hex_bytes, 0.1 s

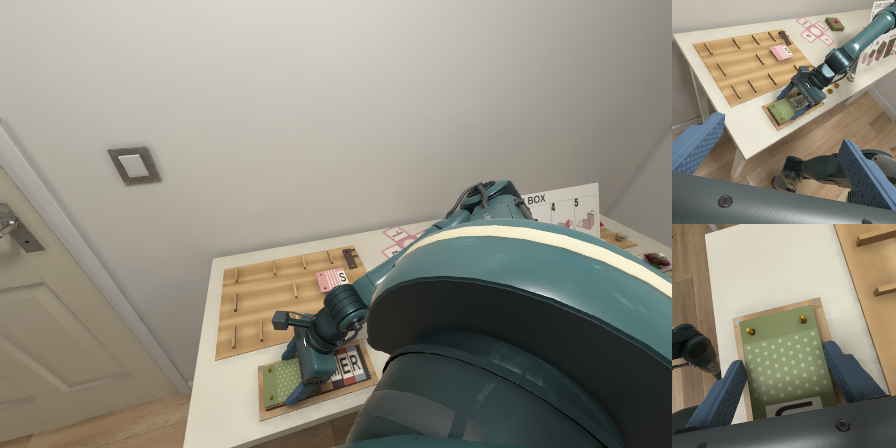R -90 543 247, -52 84 -14, -26 0 97, 75. L -280 233 66, 46 61 65, 87 -14 -48, 110. Base. Camera 570, 0 57 82, 100 0 0

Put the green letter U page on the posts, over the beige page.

7FC7FE7FE800800800331800800800800800800000800800800
